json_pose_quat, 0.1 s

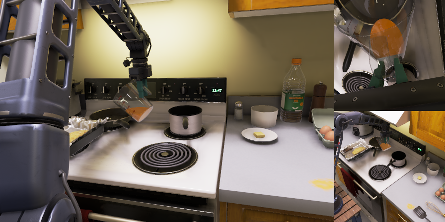R 897 38 161, 0 -2 -100, 98 -18 0, 22. Camera -35 -348 394, 91 28 -30, 27 -96 -5
{"arm": {"position": [0.897, 0.038, 0.161], "rotation": [0.006, 0.767, 0.642, -0.007], "gripper": 0.022}}

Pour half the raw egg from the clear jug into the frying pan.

{"arm": {"position": [0.898, 0.040, 0.162], "rotation": [0.007, 0.766, 0.643, -0.009], "gripper": 0.000}}
